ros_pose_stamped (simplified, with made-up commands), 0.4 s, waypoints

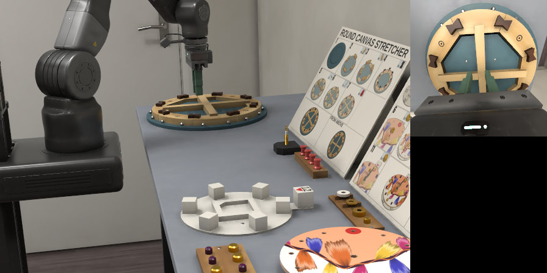R 410 269 79, 0 0 -100, -3 100 0, 29. Base. Camera 161 -1666 488, 13 95 -27, 99 -15 -5
pose: {position: {x: 0.4095, y: 0.2695, z: 0.0793}, orientation: {x: -0.014, y: 1.000, z: 0.000, w: 0.001}}
gripper: {position: 0.0293}
base: {forward: 0.0000, left: 0.0000, turn_left: 0.000}

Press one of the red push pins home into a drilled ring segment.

pose: {position: {x: 0.4579, y: 0.1246, z: 0.0958}, orientation: {x: -0.148, y: 0.989, z: -0.002, w: 0.004}}
gripper: {position: 0.0263}
base: {forward: -0.0001, left: 0.0000, turn_left: 0.000}
